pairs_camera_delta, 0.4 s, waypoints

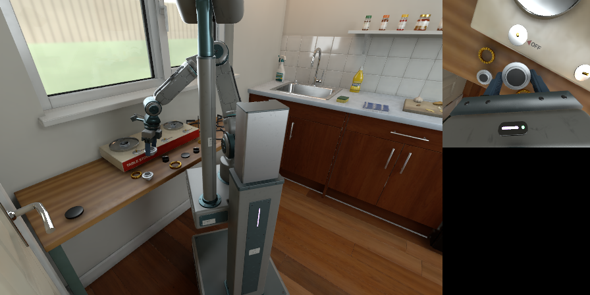R -342 12 1033, -19 85 49, 12 -47 87, 59. Base. Camera 605, 0 -88 -48

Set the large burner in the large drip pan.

position x=-78 y=-55 z=+19 rotation rx=-0.6 ry=+13.9 rz=+7.5 grip=-8 | base forward=+0 left=+0 turn_left=+0.0
